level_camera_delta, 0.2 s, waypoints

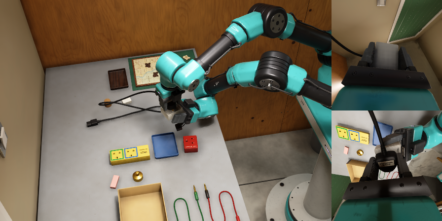R -39 1134 1109, -6 99 10, 84 -1 54, 46. L -37 1196 1110, -76 -42 -50, 55 1 -83, 55. Camera 1386, -3 73 68, 100 5 0

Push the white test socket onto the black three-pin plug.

R500506499500500500490 L500495500500500500490
